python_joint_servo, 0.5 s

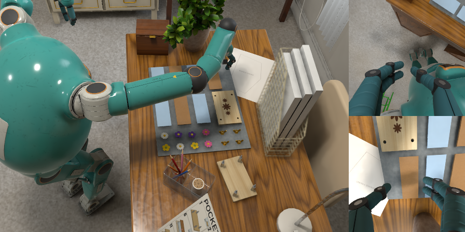R joints 103 55 -70 55 -90 90 61, 656 -291 96, 0 0 -100, -78 62 0, 66, tips 0 -42 146, 12 41 146, -12 41 146. L joints 132 74 -52 137 -43 100 -3, 253 150 320, 0 0 -100, -26 -97 0, 14, tips 0 16 146, 12 -14 147, -12 -14 147. Torso joints 396. Base. Camera -243 -833 1271, 41 35 -84, 70 -71 5
right.servo_j([1.794, 0.955, -1.221, 0.962, -1.577, 1.566, 1.071])
right.gripper.move(0.066)
right.move_thumb(0.000, -0.042, 0.146)
right.move_index(0.012, 0.041, 0.146)
right.move_middle(-0.012, 0.041, 0.146)
left.servo_j([2.309, 1.293, -0.902, 2.390, -0.748, 1.738, -0.057])
left.gripper.move(0.014)
left.move_thumb(0.000, 0.016, 0.146)
left.move_index(0.012, -0.014, 0.147)
left.move_middle(-0.012, -0.014, 0.147)
torso.move(0.396)
base.move(0.000, 0.000, 0.000)

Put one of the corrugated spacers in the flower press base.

right.servo_j([1.795, 0.954, -1.221, 0.962, -1.577, 1.567, 1.073])
right.gripper.move(0.067)
right.move_thumb(0.000, -0.042, 0.145)
right.move_index(0.012, 0.042, 0.146)
right.move_middle(-0.012, 0.042, 0.146)
left.servo_j([2.307, 1.296, -0.901, 2.392, -0.748, 1.738, -0.060])
left.move_thumb(0.000, 0.017, 0.146)
left.move_index(0.012, -0.015, 0.146)
left.move_middle(-0.012, -0.015, 0.146)
base.move(0.003, 0.016, -0.001)
